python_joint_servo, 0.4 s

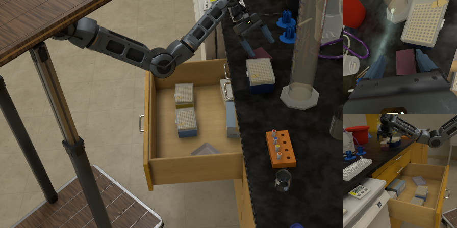R joints 45 47 -26 81 -21 -105 -100, 851 -461 998, 0 -69 -73, -92 28 -27, 84. Torso joints 366. Camera -342 -1262 2118, 46 53 -72, 69 -72 -9
arm.servo_j([0.786, 0.826, -0.452, 1.408, -0.366, -1.828, -1.741])
arm.gripper.move(0.084)
torso.move(0.366)

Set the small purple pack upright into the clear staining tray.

arm.servo_j([0.723, 0.993, -0.343, 1.121, -0.240, -1.964, -1.751])
